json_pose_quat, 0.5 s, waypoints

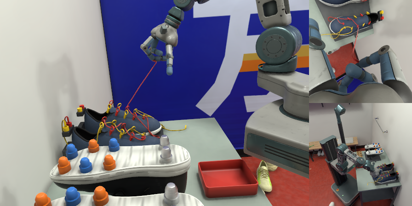R 605 104 257, 33 41 -85, 94 -22 26, 83, tips 0 -126 136, 8 0 130, 0 -24 98, -8 0 129. Base. Camera -122 708 433, 72 -60 -34, -66 -75 -7
{"arm": {"position": [0.605, 0.104, 0.257], "rotation": [0.051, -0.735, -0.621, -0.268], "gripper": 0.083, "thumb": [0.000, -0.126, 0.136], "index": [0.008, 0.000, 0.130], "middle": [0.000, -0.024, 0.098], "ring": [-0.008, 0.000, 0.129]}, "base": [0.000, 0.000, 0.000]}

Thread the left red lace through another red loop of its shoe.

{"arm": {"position": [0.578, 0.021, 0.336], "rotation": [-0.102, -0.786, -0.584, -0.177], "thumb": [0.000, -0.126, 0.135], "index": [0.001, 0.000, 0.124], "ring": [-0.001, 0.000, 0.124]}}
